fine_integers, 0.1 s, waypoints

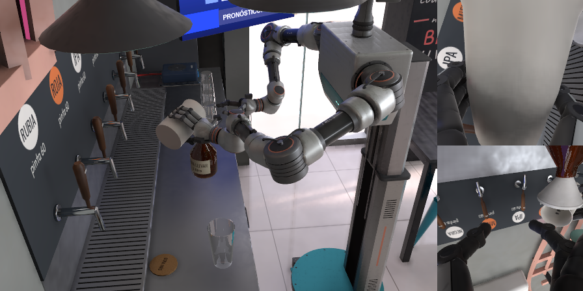R 500 -279 201, 96 27 10, -27 96 0, 54, tips 0 -37 145, 23 103 129, 0 35 147, -23 102 129. L 682 -9 283, 81 -59 0, -10 -14 -99, 100, tips 0 63 145, 23 -54 147, 0 -54 147, -23 -54 147. Base. Camera 613 1325 1008, -5 -85 -53, -100 8 -4
50022,-27896,20091,-2011,14584,2277,5423,0,-3704,14492,2303,10292,12880,0,3489,14676,-2303,10214,12919,68188,-939,28330,-10134,16251,-17670,9990,0,6318,14478,2303,-5365,14676,0,-5442,14669,-2303,-5434,14672,0,0,0

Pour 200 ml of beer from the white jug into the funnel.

50012,-27797,20151,-2012,14576,2275,5417,0,-3689,14496,2303,10287,12886,0,3403,14673,-2303,10186,12943,68081,-926,28510,-10224,16167,-17690,8555,0,2607,14407,2303,-3693,14697,0,-3773,14690,-2303,-3764,14693,2,15,1
